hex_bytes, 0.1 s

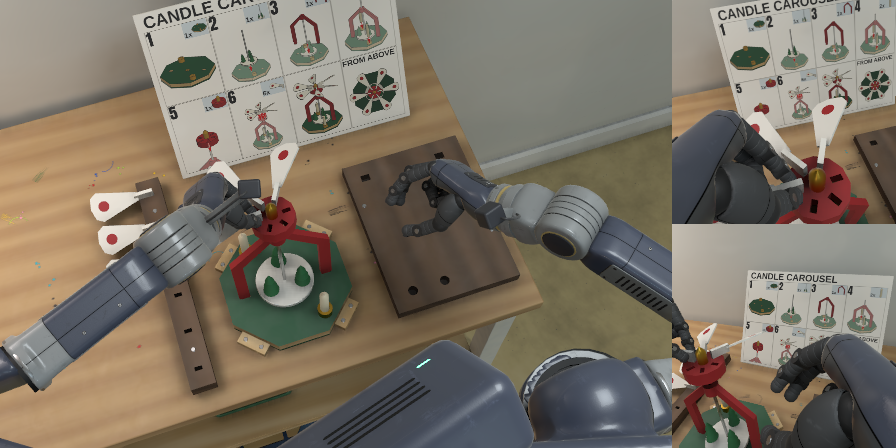R 85 1041 524, -67 74 -12, -32 -14 94, 29, tips 15 25 124, 24 69 125, 6 69 125, -10 40 66, -21 39 59. L -126 1074 538, 48 87 13, 41 -10 -91, 0, tips 16 -38 125, 16 -55 126, 7 -44 68, -10 -42 60, -22 -41 54. Base. Camera 1307, -1 90 44, 100 1 0

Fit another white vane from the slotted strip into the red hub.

800800800800800800B0B8008008008008008008008008008008008008008008008007F480B7E07EE85FFFF800800800800800800800800800800800800800800800800800800
